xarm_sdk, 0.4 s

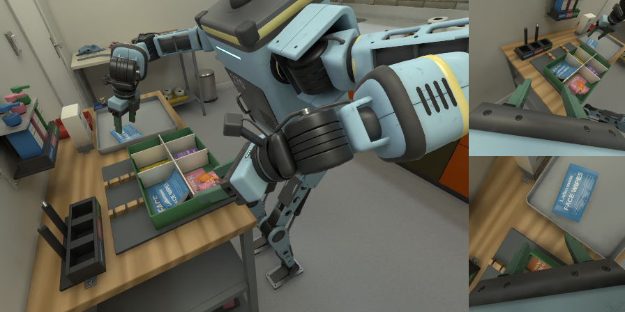R 495 -204 945, 27 -23 -94, -65 -76 0, 69. L 359 364 1046, 55 -61 -57, -73 -68 2, 60. Base. Camera 440 701 1352, -29 -75 -59, -90 42 -9
right.set_servo_cartesian([495.2, -204.5, 944.7, 179.9, -20.7, -40.8])
right.set_gripper_position(530)
left.set_servo_cartesian([358.5, 363.8, 1046.1, 177.9, -55.3, -45.1])
left.set_gripper_position(464)
base.move(0.0, 0.0, 0.0)

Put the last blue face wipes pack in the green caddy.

right.set_servo_cartesian([501.7, -251.3, 939.3, 179.8, -21.4, -58.4])
left.set_servo_cartesian([358.8, 364.0, 1046.0, 177.9, -55.3, -45.1])
base.move(-0.1, -0.1, 0.0)
